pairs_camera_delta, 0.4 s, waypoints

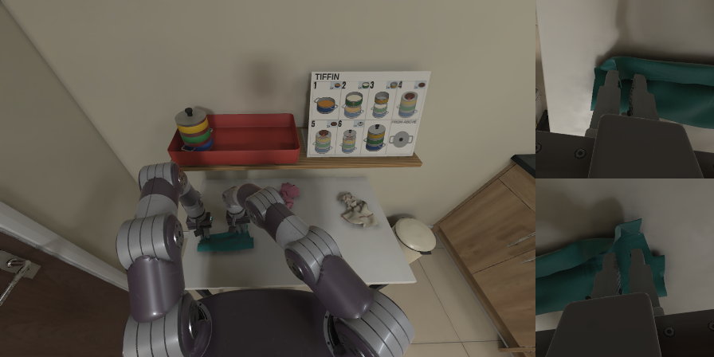R -117 232 913, 8 73 68, 99 -12 1, 14. L -282 252 899, 3 77 64, 99 -9 5, 14. Base. Head 0 48. Camera 884, 0 -67 -74

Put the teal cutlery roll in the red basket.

R: position x=+0 y=-1 z=-1 rotation rx=-0.1 ry=+0.0 rz=+0.0 grip=+10 | L: position x=+0 y=-2 z=-1 rotation rx=-0.1 ry=-0.1 rz=+0.1 grip=+10 | base forward=+0 left=+0 turn_left=+0.0
